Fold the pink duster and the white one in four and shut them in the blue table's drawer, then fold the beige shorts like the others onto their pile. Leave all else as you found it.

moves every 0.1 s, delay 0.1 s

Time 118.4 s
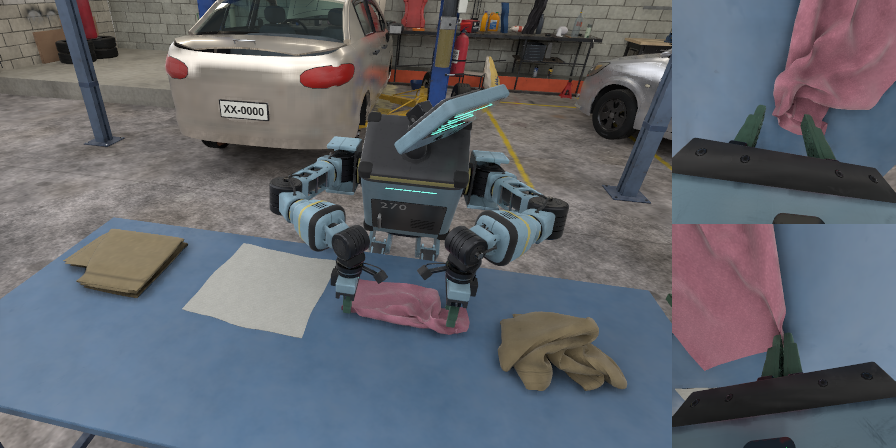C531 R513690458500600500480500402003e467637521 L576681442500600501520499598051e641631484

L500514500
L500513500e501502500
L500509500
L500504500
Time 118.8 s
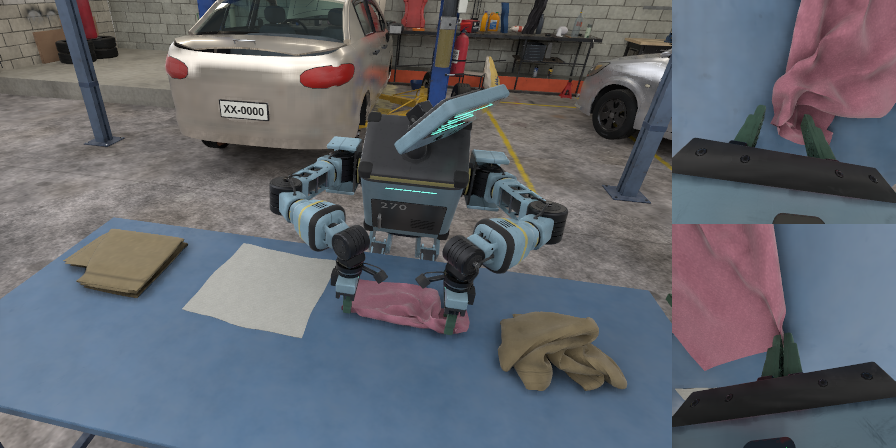C531 R513690458500600500480500402003e467637521 L576688443500600501520499598051e641634483

L500503500
hold
hold
hold
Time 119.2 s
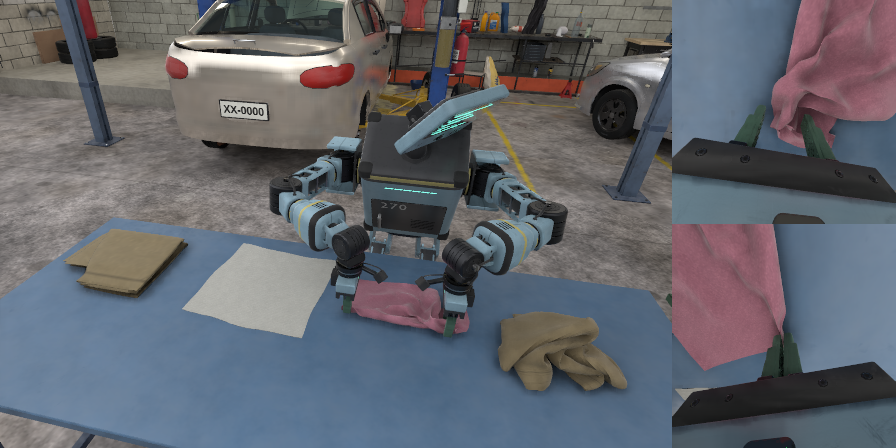C531 R513690458500600500480500402003e467637521 L576689443500600501520499598051e641634483

L500499500500500500492
hold
hold
hold
L500500500500500500493
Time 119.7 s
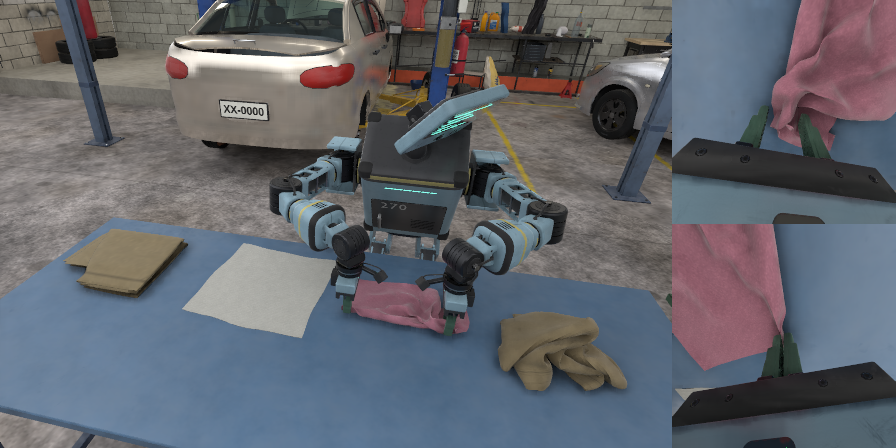C531 R513690458500600500480500402003e467637521 L576689443500600501520499598043e641634483

hold
hold
hold
L500500499500500500492
hold
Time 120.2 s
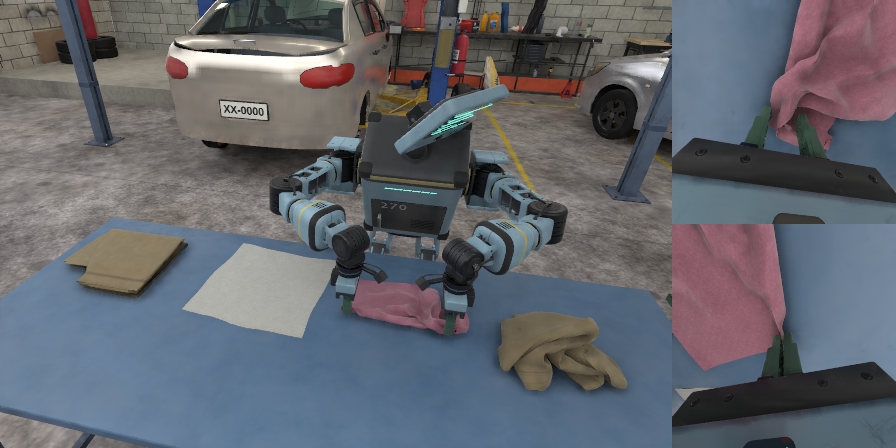C531 R513690458500600500480500402003e467637521 L576689443500600501520499598036e641634483

hold
hold
L500499500500500500490
L499499500500500500490
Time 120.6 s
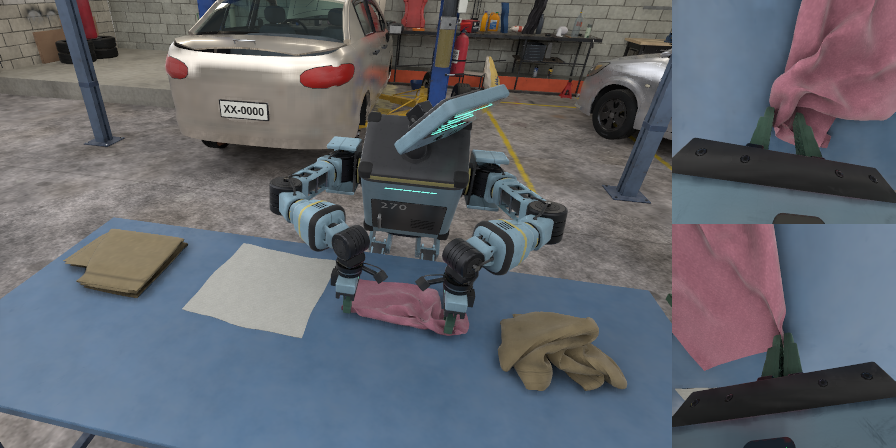C531 R513690458500600500480500402003e467637521 L576689442500600501520499598018e641634483

L499499500500500500503
L500500500
L500500500500500500492
L500500499500500500490
